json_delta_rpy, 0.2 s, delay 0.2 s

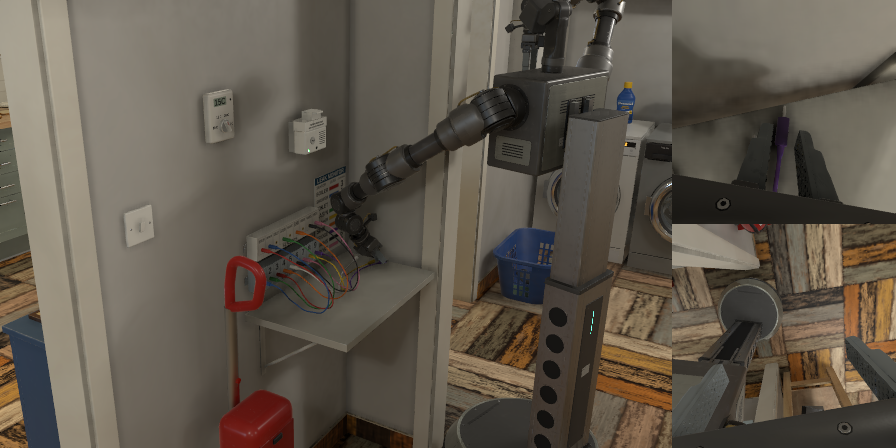R 281 -251 665, 0 0 -100, 34 -94 0, 110. L 523 208 23, -12 -63 -77, -98 19 0, 22. Base. Camera -1040 1891 966, 69 -65 -34, -68 -73 0

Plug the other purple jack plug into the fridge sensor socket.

{"left": {"position": {"x": 0.0, "y": -0.2, "z": -0.6}}}
